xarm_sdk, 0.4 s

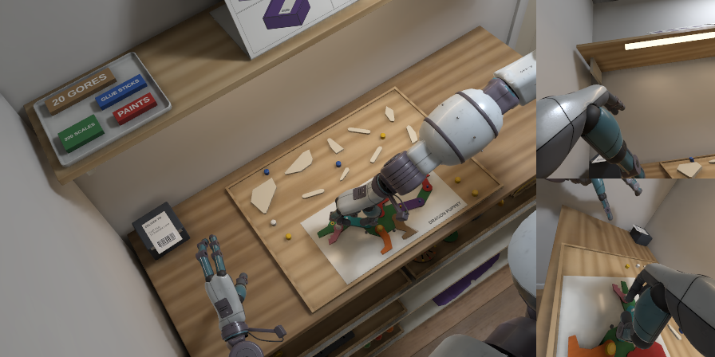R 550 -72 52, 0 0 -100, 75 66 0, 10, tips 24 37 133, 26 80 135, 9 54 92. L 661 268 170, 74 -54 -40, -52 -9 -85, 119, tips 22 14 152, 30 -130 154, 6 -130 154. Base. Camera 26 432 1402, 50 -27 -83, -65 -74 -16
right.set_servo_cartesian([549.6, -71.6, 52.2, 179.7, 0.1, 131.4])
right.set_gripper_position(70)
right.move_thumb(23.9, 36.8, 133.0)
right.move_index(26.2, 80.0, 135.0)
right.move_middle(8.6, 53.9, 92.3)
left.set_servo_cartesian([660.6, 268.4, 169.9, -115.4, -20.6, -116.6])
left.set_gripper_position(850)
left.move_thumb(21.5, 13.6, 151.9)
left.move_index(29.9, -129.6, 153.6)
left.move_middle(5.8, -130.2, 154.5)
base.move(0.0, 0.0, 0.0)

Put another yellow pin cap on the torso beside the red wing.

right.set_servo_cartesian([614.9, -3.4, 53.1, 179.5, 0.1, 125.8])
right.move_thumb(24.6, 36.8, 132.9)
right.move_index(26.2, 80.0, 134.9)
right.move_middle(8.6, 54.0, 92.4)
left.set_servo_cartesian([660.6, 268.3, 170.4, -115.3, -20.6, -116.7])
left.move_middle(5.8, -130.1, 154.5)
